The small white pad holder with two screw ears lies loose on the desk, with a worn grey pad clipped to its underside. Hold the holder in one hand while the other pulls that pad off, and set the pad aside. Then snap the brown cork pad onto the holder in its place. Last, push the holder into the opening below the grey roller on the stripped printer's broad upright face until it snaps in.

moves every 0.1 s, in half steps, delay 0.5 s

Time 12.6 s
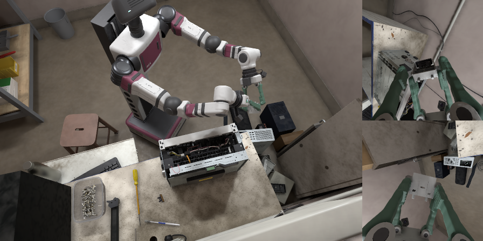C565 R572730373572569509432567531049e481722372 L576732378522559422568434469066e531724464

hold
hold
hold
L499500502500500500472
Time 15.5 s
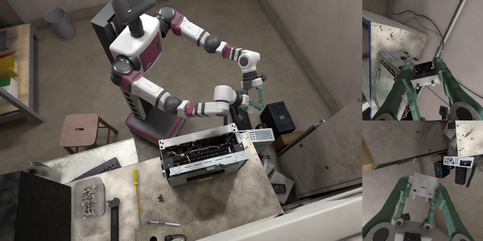C565 R572730373572569510432567531062e481722372 L577734375522559422568433469048e530722462

R474476499493492499500 L500502506502512486500
R480484504486484498500 L502506513505524470500
R488490508480478496500 L504510520507534456500
R492496509475474495500 L505512522509540447500
R494500510474472493500 L503512524510542443500
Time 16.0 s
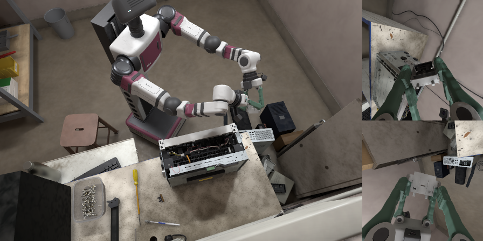C565 R570728373572569509432567531062e480723371 L577734375522559422568433469048e530722462

R492502512474470493500 L503510524508542441500
R491500513474470493500 L499508523507542440500
R490500515474470493500 L497508521507542440500
R490504515474470493500 L495508522507540440500
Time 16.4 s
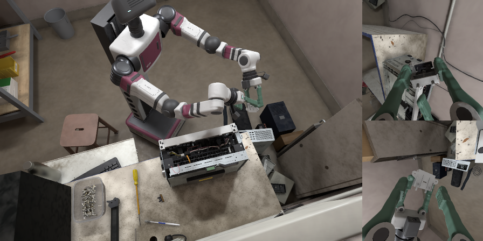C565 R566725373572568510431571516062e479724369 L577735378522557421545422457048e530726465

R490506518474470493500 L491506519507540440500
R491506519475470495500 L489506519507538440500
R491506519475470495500 L486504519505538439500
R490510521475470495500 L484504518505538439500
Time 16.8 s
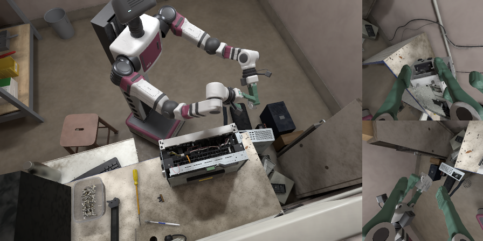C565 R564725376573567513434574486062e478726369 L578738383520553417492417445048e531733470

R489512522475470495500 L483502517505538439500
R489514522477468493500 L480502517504536437500
R489514522477468493500 L479502519502536436500
R488514524475468495500 L479500519502536436500
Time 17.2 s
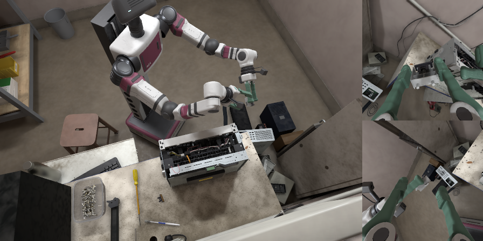C565 R562726379573566516445571457062e477729369 L576739387519548414441436451048e530739475

R486514522474466493500 L477500520504536437500
R485514521474466493500 L476502519502534436500
R485512521477468493500 L476504519502534436500
R486512522478468495500 L475506520501532438500
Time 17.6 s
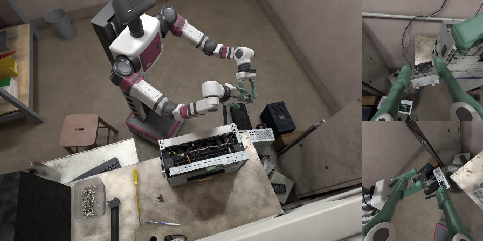C565 R560728384572566521461563433062e477732370 L572740391516543411408475471048e529746479

R487512521480470493500 L477506520501530440500
R496514517484478494500 L484504515501522456500
R507516514491488498500 L491502508501512477500
R512516510 L496502502501504490500
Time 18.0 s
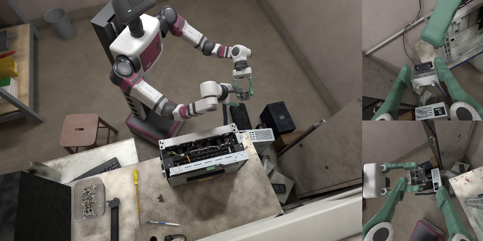C565 R557732389569568526484549415062e476736371 L567740396512538408403523497048e527751484

R512512505500498500500
R507508501
hold
hold
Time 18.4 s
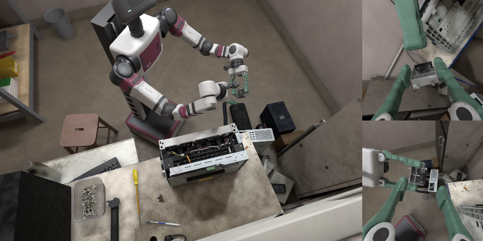C565 R555734394567568530505536407062e476739373 L563741400507535407422561516048e525755488

hold
R506506505500502500470
R513514509499502502500
R515514510
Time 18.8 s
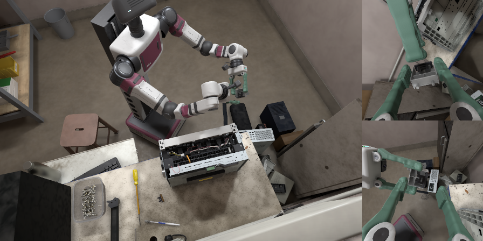C565 R557737395566569531508535407062e477739375 L562742400507535407425564518048e525756488

R513512509
R512512508498502499500
R510510506
R509510505499502502500
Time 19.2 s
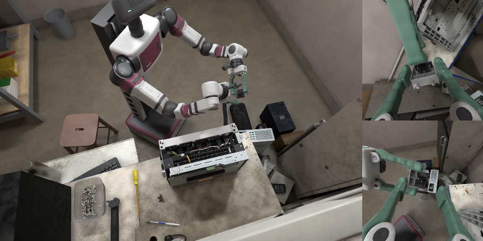C565 R558738396566569530507535406062e477740375 L562742400507535407425564518048e525756488

R507510504
R507508504500500500500
R507506504
hold
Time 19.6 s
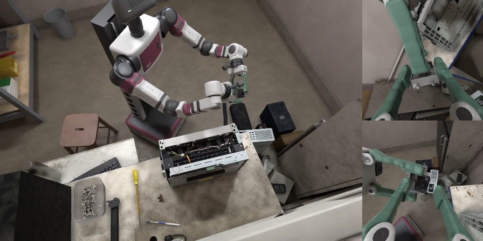C565 R561741397566569529506534406045e478740378 L562742400507535407425564518048e525756488

hold
hold
R500500500500500500482
hold
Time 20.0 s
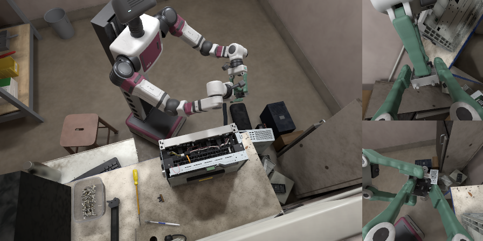C565 R563743398566570528505533406032e479741380 L562742400507535407425564518048e525756488

hold
hold
hold
hold
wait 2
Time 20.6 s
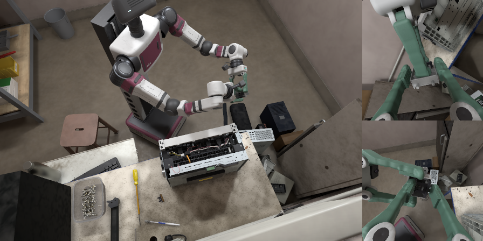C565 R563744399566570528505533406032e479741380 L562742400507535407425564518048e525756488

R498500499
R500502494
R499504489
R500504484
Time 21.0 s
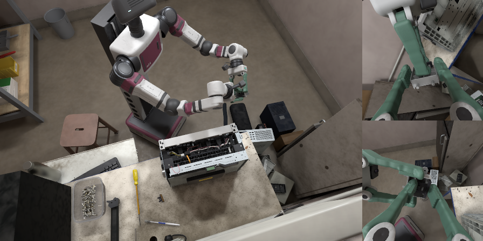C565 R563744399566570528505533406025e479741380 L562742400507535407425564518048e525756488

R500506484
R500506482 L499498507
R500506482
R500508482
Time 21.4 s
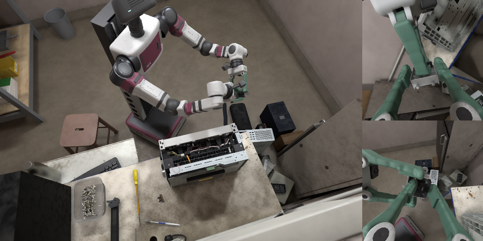C565 R563744398566570529505534406024e479741380 L562742400507535406425564518048e525756488

R501508480
hold
R500504487
hold
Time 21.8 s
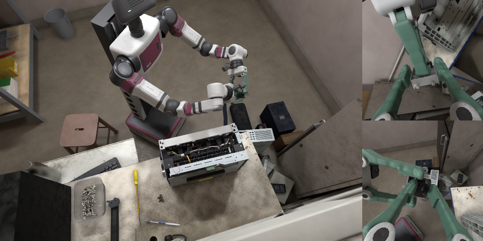C565 R563744397565569530507535406024e478740379 L562742399507534406425564518048e525756487

hold
hold
R494494498
R488488495
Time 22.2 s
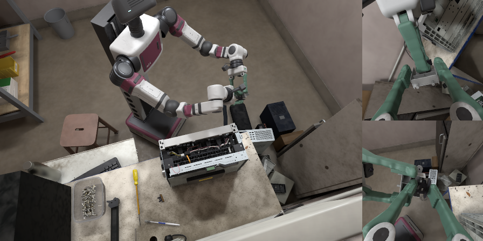C565 R563745395566570529505534406024e478740378 L562742399507534406425564518048e525756488

R478484492
R462484489497498500500 L499502502499502502500
R436502485490492502500 L497506503498504506500
R415526485485486503500 L497512503494504510500
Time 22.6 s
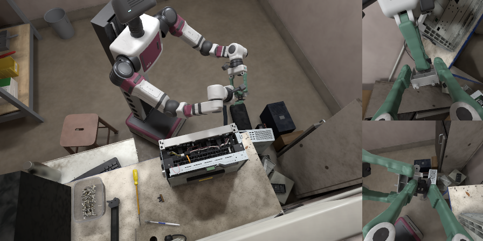C565 R563745395566570528505533406024e478740378 L562742400507535407425564518048e525756488

R400544485480482504500 L498514506492504512500
R393552487479482506500 L499514507491504511500
R390554487479482506500 L498514509491504511500
R388554486479482506500 L498514509492504512500
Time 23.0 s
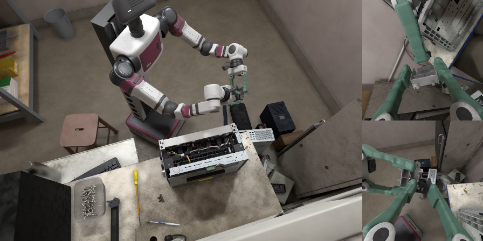C565 R558742393566570528506532406024e476741375 L562742400507534406425564518048e525756488

R388552483479482506500 L496514507492504512500
R388550480478482507500 L496516507491504511500
R389548476477482509500 L496516507490504512500
R389546473477482509500 L498514509491506513500
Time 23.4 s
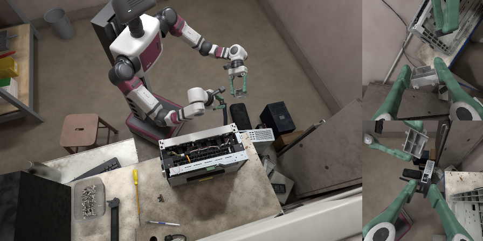C565 R541748390562574526515521403024e464753370 L562744401501531405421559518048e524758489

R388542467475480510500 L498516509491506513500
R388538459475478513500 L498516509490504512500
R389536454477478517500 L498516509490504512500
R390534450479478521500 L498516509490504512500
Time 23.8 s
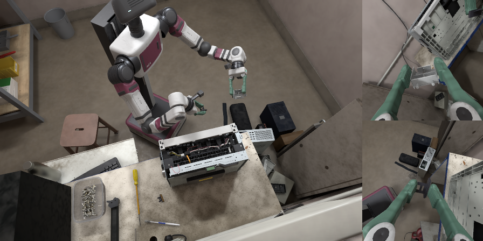C565 R513761386556580520528504404024e445762364 L561748403495523403416552517048e522760491

R393534447481478526500 L497518510490504515500
R394534443481478528500 L497518510490504515500
R398536438485478529500 L498518511488504514500
R403536435488478529500 L498518511488504514500
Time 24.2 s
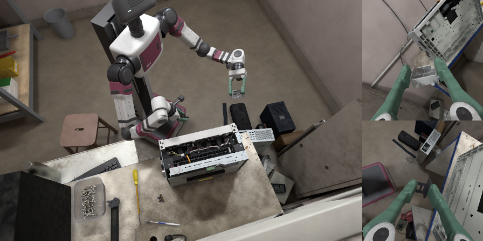C565 R489770379548587512542489410024e419759354 L561752405489515402412545517048e520762491

R414538426489476528500 L497518513487502515500
R426538415489476525500 L495520512487504515500
R444536402490476518500 L495520512487504515500
R464532392491476511500 L495518512487504515500
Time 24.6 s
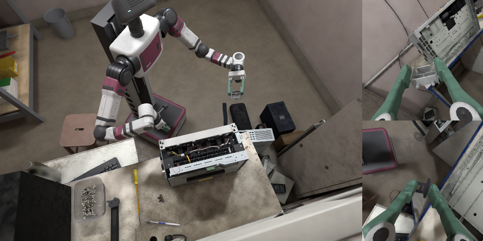C565 R468777369533594505557485419024e393741347 L560755407485507401409537516048e518764491

R481528384492478503500 L495520512487502515500
R496524385493478499500 L497518510488502514500
R503526413494484498500 L498514509491502511500
R506530447495490496500 L498508506493502508500
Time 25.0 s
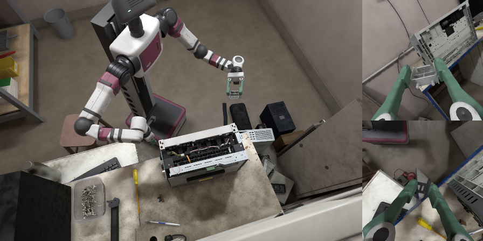C565 R445786350510600500574493434024e381723348 L559760410482494402405527516048e516766491

R505532475497494497500 L499504504
R505530494
R504522501
R502514501
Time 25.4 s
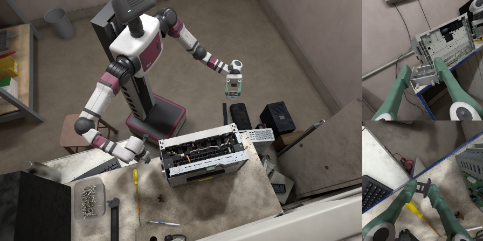C565 R440793326506600497585493448024e382727348 L558764413481482403403518516048e515767489

R502508501
hold
hold
hold
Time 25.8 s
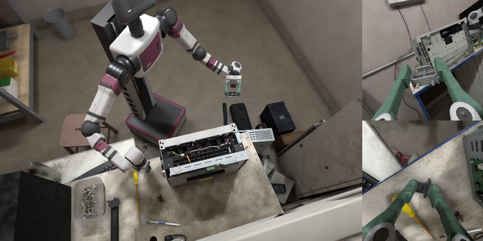C565 R441800318507600496588491453024e385735349 L558765414481479404402515516048e514767489

R500498500500500500532
hold
hold
hold
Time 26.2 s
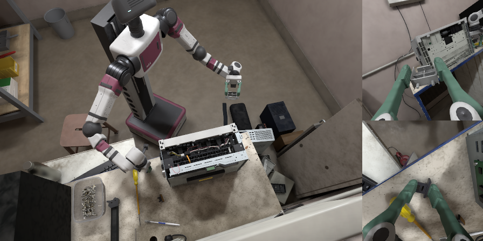C565 R441802318508600495588491453024e385737349 L558765414481479404402515516048e514767489

hold
hold
hold
hold
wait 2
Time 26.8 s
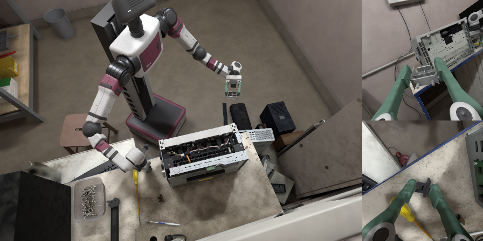C565 R441801318508600495588491452032e385737349 L558765414481479404402515516048e514767489

R499496502
R499490502
R501478498501502498500
R502462494503508497500
